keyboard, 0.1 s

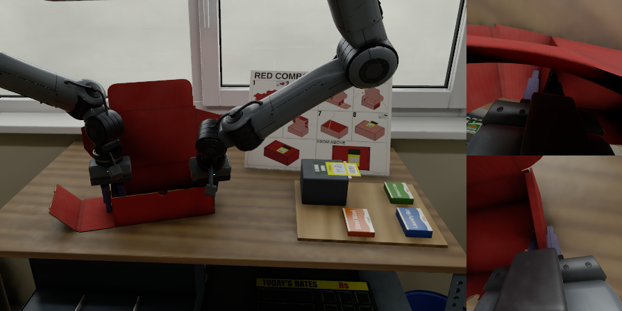R -73 536 978, -11 89 44, 97 0 23, 13. L -302 546 932, 0 100 0, 97 0 23, 24. Base. Camera 561, -1 41 91, 100 1 0

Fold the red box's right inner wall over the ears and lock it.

R> x13 L> a2 r8 s1
